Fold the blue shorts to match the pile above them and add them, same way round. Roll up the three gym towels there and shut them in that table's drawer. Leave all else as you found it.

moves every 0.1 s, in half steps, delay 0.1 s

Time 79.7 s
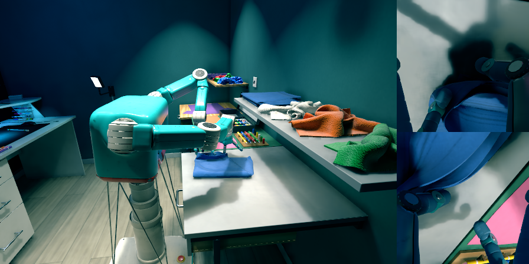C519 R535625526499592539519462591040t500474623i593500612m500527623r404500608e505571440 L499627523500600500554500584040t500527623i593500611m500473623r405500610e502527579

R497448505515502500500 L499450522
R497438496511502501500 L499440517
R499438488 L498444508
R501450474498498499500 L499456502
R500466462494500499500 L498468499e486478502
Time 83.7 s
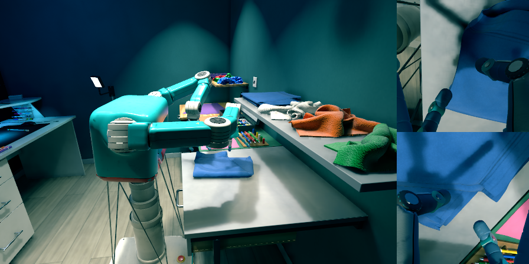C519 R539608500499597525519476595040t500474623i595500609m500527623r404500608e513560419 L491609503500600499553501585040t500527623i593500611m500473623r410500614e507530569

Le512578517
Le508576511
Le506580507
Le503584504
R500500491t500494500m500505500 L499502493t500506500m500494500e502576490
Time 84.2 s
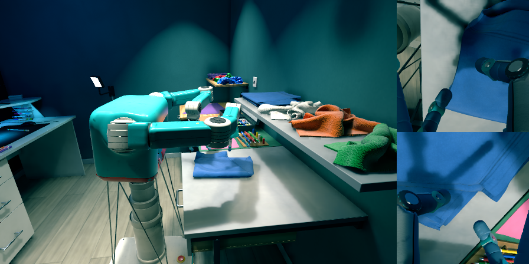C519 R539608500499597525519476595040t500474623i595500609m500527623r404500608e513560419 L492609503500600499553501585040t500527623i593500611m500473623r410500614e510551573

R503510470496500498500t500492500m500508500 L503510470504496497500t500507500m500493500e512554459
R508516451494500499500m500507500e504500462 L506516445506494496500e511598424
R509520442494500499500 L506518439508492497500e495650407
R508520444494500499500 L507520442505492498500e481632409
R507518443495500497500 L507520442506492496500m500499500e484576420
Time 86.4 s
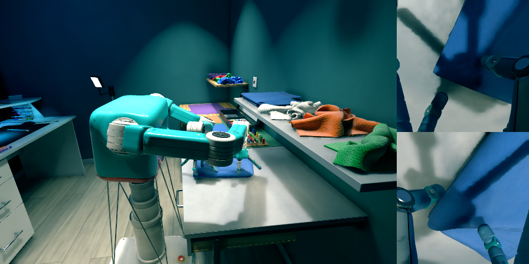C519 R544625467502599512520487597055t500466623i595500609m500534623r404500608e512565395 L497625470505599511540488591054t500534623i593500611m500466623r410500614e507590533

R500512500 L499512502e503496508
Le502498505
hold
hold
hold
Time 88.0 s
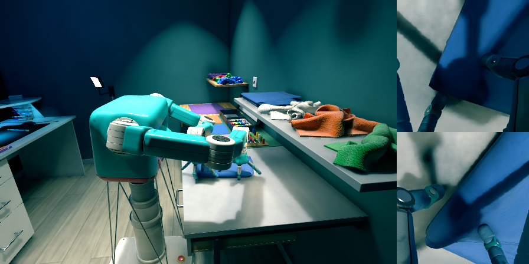C519 R545631467503599512519488597055t500466623i595500609m500534623r404500608e512568397 L497631470505599511542488590054t500533623i593500611m500466623r410500614e507590535

L499504502
hold
Rt500501500
hold
Lt500502500
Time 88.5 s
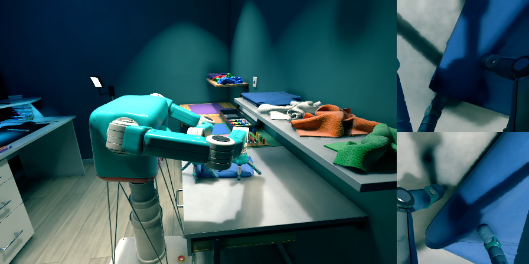C519 R545631467503599511520488597055t500465623i595500609m500533623r404500608e512569397 L496631470505599510542488590054t500533623i593500611m500466623r410500614e507590535

Rm500502500
Rt500505500i501500499m500496500 Lt500496500m500505500r494500495
hold
Rt500505500 Lt500496500
Rt500505500m500496500 Lt500495500m500505500r497500497
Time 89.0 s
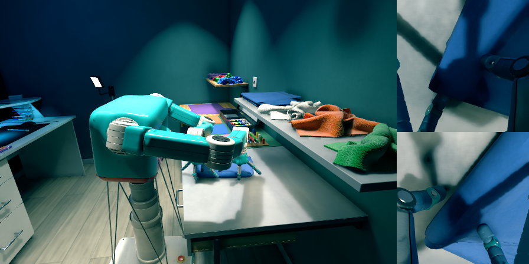C519 R545631468503599512519488597050t500469623i595500610m500532623r404500608e512569397 L497631470505599511542488590049t500532623i594500611m500469623r407500611e507590535

Rt500505500m500496500 Lt500495500m500505500
Rt500505500m500495500 L498500499497500501500t500495500
Rt500505500 Lt500500499m500505500
R499504497t500505500m500495500 L498504499m500505500
Rt500505500m500495500 Lm500505500
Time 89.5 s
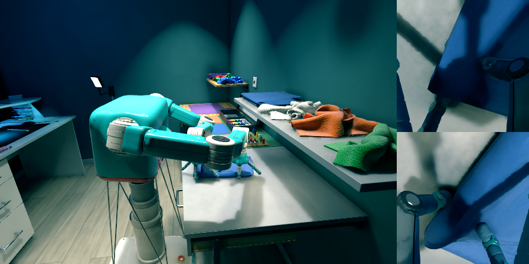C519 R545631468503599512519488597041t500476623i595500610m500530623r404500608e512569397 L497631471505599510542489590042t500530624i594500611m500475623r407500611e507590536

Rt500505500m500499500 L498502499t500501500m500505500
R499506497t500506500 Lm500505500
Rt500506500 Lt500501501m500505500
Rt500506500m500499500 L500504500m500506500
Rt500507499m500499500 Lm500506500
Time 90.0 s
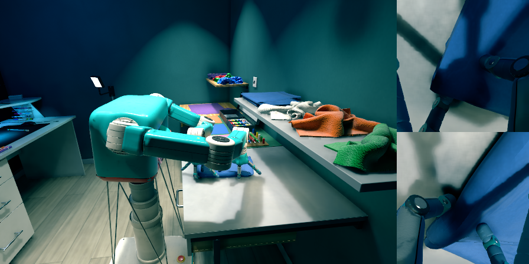C519 R545632468503599512519487597037t500482624i595500610m500532623r404500608e512569397 L497632470505599510542489590037t500532623i594500611m500481624r407500611e507590536

R498504499t500507499m500499500 Lm500506499
Rt500507499m500499500 Lt500501500m500507499
R498504499t500506499 Lm500507499
Rt500506499
R498506499 Lm500507499
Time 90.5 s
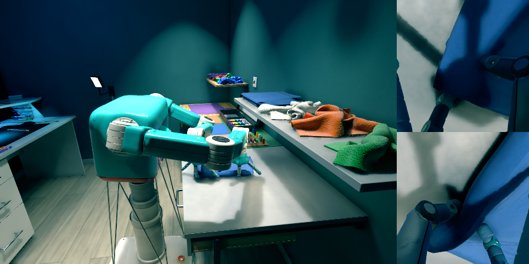C519 R545632468503599512519487597028t500490623i595500610m500532623r404500608e512569397 L497632470505599510542489590032t500532623i594500611m500487624r407500611e507590536

Rt500505500m500500501 Lt500501501m500507499
Rt500505500 Lm500507499
Rt500506499 L499504502m500508500
Rt500507499 Lm500509501
Rt500510494i500500499m500487497r501500501 Lm500510499
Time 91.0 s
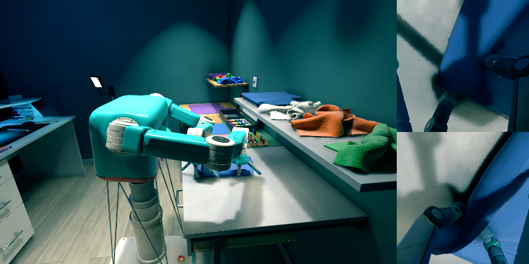C519 R545632468503599513519487597024t500495624i595500610m500533623r404500608e512569397 L497632470505599510542489590028t500533623i594500610m500492625r407500611e507590536

R500504500t500520485i498500501m500470488r504500504 Lt500490497i501500499m500516489r498500498
Rt500527476i496500503m500458476r505500504 L500506504t500478492i499500501m500530474r500500499
Ri495500504m500461476r505500504 L499502502t500469485i496500503m500536459r503500502
R500506496i496500503m500464478r505500504 Lt500472486i495500504m500528469r504500503
Ri497500502m500465479r505500504 Li494500504m500526475r503500503
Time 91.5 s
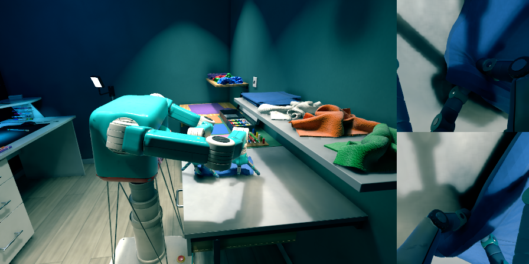C519 R545632468503599513519487597009t500503620i589500614m500525620r408500612e512569397 L497632471505599510542489590003t500526621i592500612m500510616r410500614e507590536

Ri497500502r506500504 L496504498i495500504r502500501
Ri497500502r506500504 Li494500504m500527474r501500501
Rr505500503 L497504501i495500503m500527473r503500502
Rr505500503 Li497500502m500527472r504500502
Li497500501r502500501
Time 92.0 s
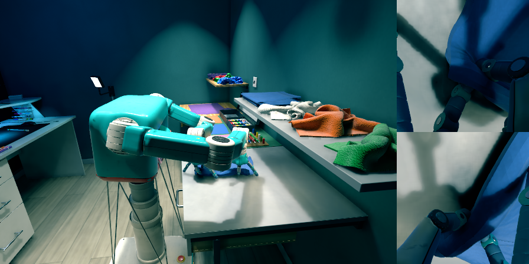C519 R545632468503599513519487597009t500503620i586500617m500525620r416500618e512569397 L497632470505599510542489590002t500527621i584500618m500512618r415500617e507590536

R502506496r503500502 Li497500501m500527471r502500501
Rr502500501 Lr503500502
R500506496 Li496500502
Lt500473486i495500502r502500501
Rr501500500
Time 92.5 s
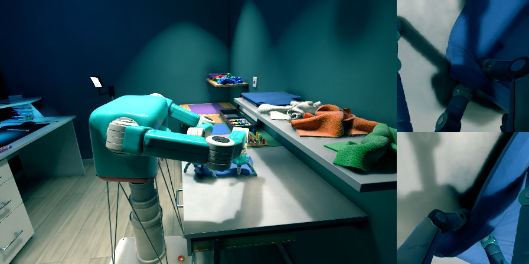C519 R545632468502599513519487597009t500503620i586500617m500525620r421500620e512569397 L497632470505599510542489590001t500528622i580500620m500513618r419500620e507590536

L497504501
Rr502500501 Lr501500500
Rr503500501 L499504502m500527471
Lr502500501
Lr503500501
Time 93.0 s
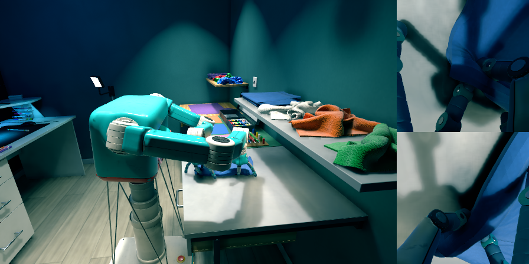C519 R545632468502599513519487597009t500503620i586500617m500525620r423500621e512569397 L497631470505599510542489590002t500528622i575500622m500513618r422500621e507590536

hold
Lt500472485
hold
hold
R502508496
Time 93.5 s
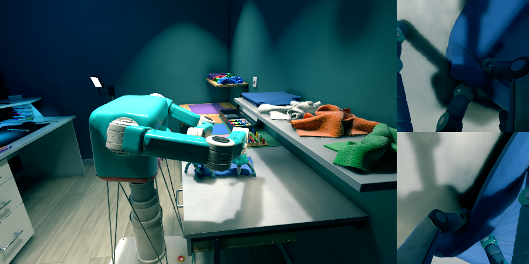C519 R545632468502599513519487597009t500503620i586500617m500525620r425500622e512569397 L497631470505599510542489590001t500528622i575500622m500513618r425500622e507590536

hold
hold
R496490500493502501500 L494488513496508505500e509486518
R491472505488506503500 L489472524494516508500e518466533
R489462508486508502500 L487464527494518508500e521456536
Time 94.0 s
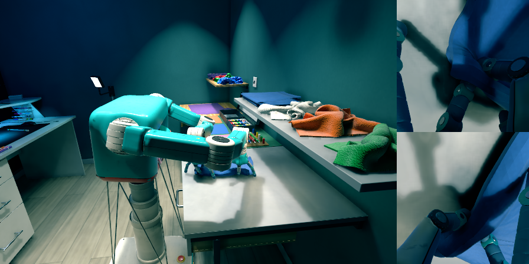C519 R544631468502599512520488597009t500503620i586500617m500525620r425500622e512569398 L496630471504599509544490589002t500528622i575500622m500513618r425500622e508589537

R488456507488510501500 L486460525493516506500e518454533
R489456504493512501500 L489458524496514505500e516458532
R491454505497512501500 L493456523496514503500e512458526
R490454502497512501500 L493456523497512501500e512452526
R490454502496514500500 L493454523497512501500e510458527
